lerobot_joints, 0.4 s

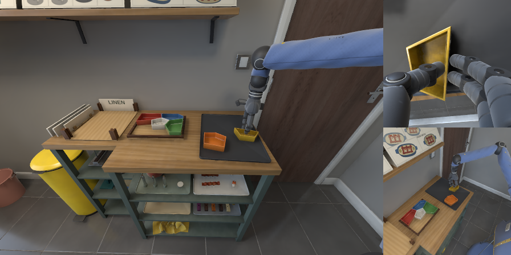R joints 132 53 -132 105 -78 26 164, 701 -434 43, -8 4 -100, 88 -48 -9, 5, tips 0 -15 177, 15 13 178, -15 12 179. Torso joints 505. Base. Head -11 34. Camera 143 -23 479, 81 -15 -56, -19 -98 0
{"j1.pos": 132.1, "j2.pos": 52.6, "j3.pos": -132.5, "j4.pos": 105.4, "j5.pos": -78.3, "j6.pos": 25.9, "j7.pos": 164.0, "grip.pos": 3, "thumb_x.pos": 0.0, "thumb_y.pos": -14.6, "thumb_z.pos": 177.1, "index_x.pos": 15.2, "index_y.pos": 13.4, "index_z.pos": 178.3, "middle_x.pos": -15.2, "middle_y.pos": 12.0, "middle_z.pos": 178.7, "t1.pos": 504.9, "forward.pos": 0.0, "left.pos": 0.0, "turn_left.pos": 0.0, "pan.pos": -10.7, "tilt.pos": 33.9}

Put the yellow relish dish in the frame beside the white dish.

{"j1.pos": 132.0, "j2.pos": 52.7, "j3.pos": -132.4, "j4.pos": 105.5, "j5.pos": -78.1, "j6.pos": 25.6, "j7.pos": 164.1, "grip.pos": 0, "thumb_x.pos": 0.0, "thumb_y.pos": -1.9, "thumb_z.pos": 171.7, "index_x.pos": 15.2, "index_y.pos": 3.9, "index_z.pos": 174.8, "middle_x.pos": -15.2, "middle_y.pos": 1.5, "middle_z.pos": 174.3, "t1.pos": 505.0, "forward.pos": 0.0, "left.pos": 0.0, "turn_left.pos": 0.0, "pan.pos": -10.7, "tilt.pos": 33.9}
